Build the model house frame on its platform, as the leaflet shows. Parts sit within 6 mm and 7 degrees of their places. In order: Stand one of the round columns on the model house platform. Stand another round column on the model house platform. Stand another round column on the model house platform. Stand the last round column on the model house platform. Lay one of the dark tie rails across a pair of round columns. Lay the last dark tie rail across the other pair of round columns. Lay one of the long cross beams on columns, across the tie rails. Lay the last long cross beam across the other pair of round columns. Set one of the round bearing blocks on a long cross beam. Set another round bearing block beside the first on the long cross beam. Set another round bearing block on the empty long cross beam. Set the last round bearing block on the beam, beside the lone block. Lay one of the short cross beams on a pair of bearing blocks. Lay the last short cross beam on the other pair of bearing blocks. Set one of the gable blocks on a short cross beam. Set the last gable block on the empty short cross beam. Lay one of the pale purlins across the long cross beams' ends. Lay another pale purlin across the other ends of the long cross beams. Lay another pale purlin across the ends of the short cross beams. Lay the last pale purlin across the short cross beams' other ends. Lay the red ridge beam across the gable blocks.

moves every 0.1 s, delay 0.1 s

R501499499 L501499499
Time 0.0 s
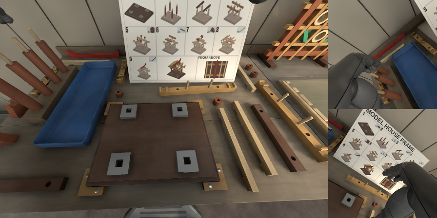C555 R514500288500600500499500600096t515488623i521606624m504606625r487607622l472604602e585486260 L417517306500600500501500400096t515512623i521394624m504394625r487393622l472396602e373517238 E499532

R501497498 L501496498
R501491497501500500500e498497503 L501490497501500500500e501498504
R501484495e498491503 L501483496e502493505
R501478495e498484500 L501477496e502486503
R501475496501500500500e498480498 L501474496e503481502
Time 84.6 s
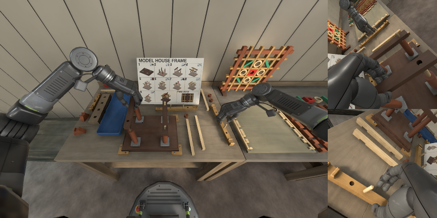C549 R587628340500600500400500493033t515523624i524571625m506571625r490540566l479539560e625564272 L464586331500600500400500500019t515471625i524436625m506437625r490457556l478458551e388569287 E500545

L500499499
hold
hold
L499499498
hold
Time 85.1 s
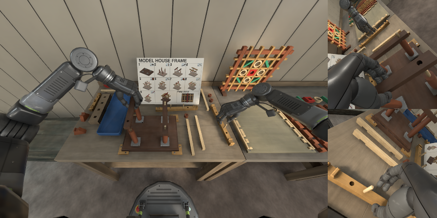C549 R587628340500600500400500493033t515523624i524571625m506571625r490540566l479539560e625564272 L464586331500600500400500500019t515471625i524436625m506437625r490457556l478458551e388569287 E500545

hold
hold
L498503499500502499500
L497506499500503498500
L497508499500503498500
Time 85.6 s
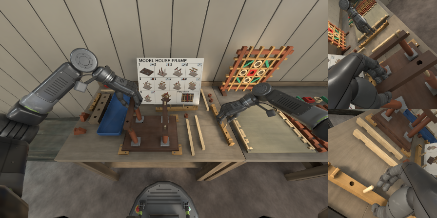C549 R587628340500600500400500493033t515523624i524571625m506571625r490540566l479539560e625564272 L464587331501600500400501501019t515471625i524436625m506437625r490457556l478458551e388569287 E500545

L498507499
L499507499
L500507499
L500506499
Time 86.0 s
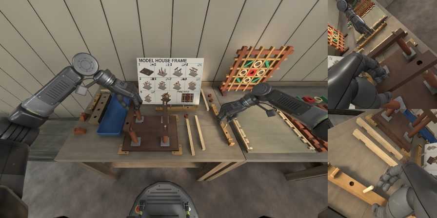C549 R587628340500600500400500493033t515523624i524571625m506571625r490540566l479539560e625564272 L464590331502600500400502503019t515471625i524436625m506437625r490457556l478458551e387571286 E500545

L499505499
hold
hold
L500499499
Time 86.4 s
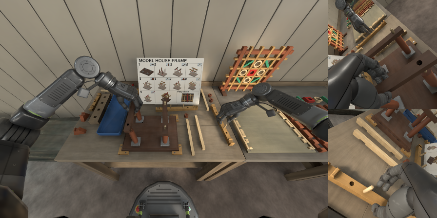C549 R587628340500600500400500493033t515523624i524571625m506571625r490540566l479539560e625564272 L464592331502600500400502503019t515471625i524436625m506437625r490457556l478458551e387572285 E500545

Lt500486496m500509496
hold
L499501499
L500506499499500500500
L500510499
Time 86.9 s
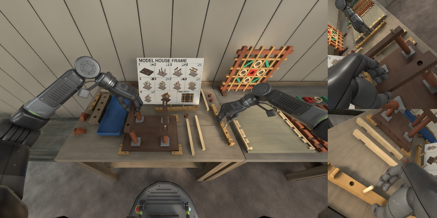C549 R587628340500600500400500493033t515523624i524571625m506571625r490540566l479539560e625564272 L464593331502600500400502503019t515471625i524436625m506437625r490457556l478458551e387572285 E500545

L500511499
L499509499
L499508499
L499507499
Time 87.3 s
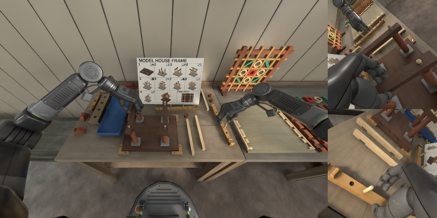C549 R587628340500600500400500493033t515523624i524571625m506571625r490540566l479539560e625564272 L464597331502600499400502503019t515471625i524436625m506437625r490457556l478458551e387574285 E500545

L499507498
L499504499
L500501499
hold
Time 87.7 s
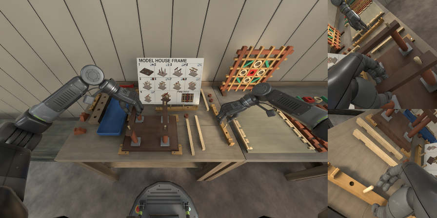C549 R587628340500600500400500493033t515523624i524571625m506571625r490540566l479539560e625564272 L464600331502600499400502503019t515471625i524436625m506437625r490457556l478458551e387575284 E500545

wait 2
L499500499t500493498i500503499m500504498
Lt500499500i500501500m500501500
Lt500501500i500499500m500499500
Lt500501500i500498500m500498500
